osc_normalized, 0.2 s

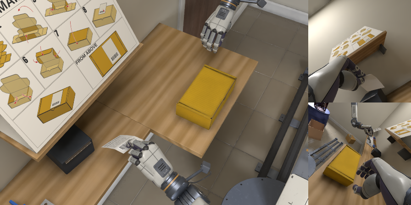R 465 -190 963, 1 17 -98, 2 98 17, 30, tips 15 25 124, 22 70 125, 4 70 125, -12 70 122, -27 72 109. L 482 322 987, 91 -14 -38, -37 7 -93, 0, tips 14 -39 124, 24 -48 125, 6 -52 125, -10 -43 56, -22 -42 51. Base. Camera 176 699 1809, 32 -52 -79, -85 -53 0

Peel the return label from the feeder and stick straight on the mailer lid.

[0.000, 0.000, 0.000, 0.000, 0.000, 0.000, 0.37, 0.000, 0.000, 0.000, 0.000, 0.000, 0.000, 0.000, 0.000, 0.000, 0.000, 0.000, 0.000, 0.000, 0.000, 0.000, -0.074, -0.290, 0.000, 0.014, -0.002, 0.027, 1.00, 0.000, 0.000, 0.000, 0.000, 0.000, 0.000, 0.000, 0.000, 0.000, 0.000, 0.000, 0.000, 0.000, 0.000, 0.000, 0.000, 0.000, 0.000]
